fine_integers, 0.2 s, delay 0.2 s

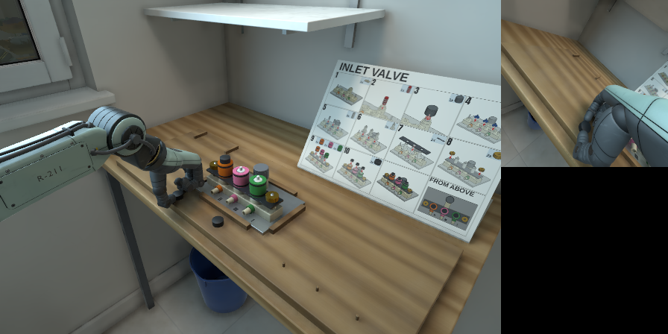R 419 -242 19, 2 -2 -100, 82 -57 3, 10, tips 22 34 129, 24 75 131, 8 52 89, -13 49 79. Base. Camera -176 -351 448, 85 -8 -52, -11 -99 -2
41936,-24180,1867,27622,14394,208,1034,2215,3447,12882,2369,7532,13065,826,5249,8938,-1343,4861,7916,0,0,0

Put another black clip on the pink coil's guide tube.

41934,-24176,1848,27624,14393,209,0,2311,3843,12769,2462,7096,12934,829,5180,8227,-1342,4865,7387,1,1,1
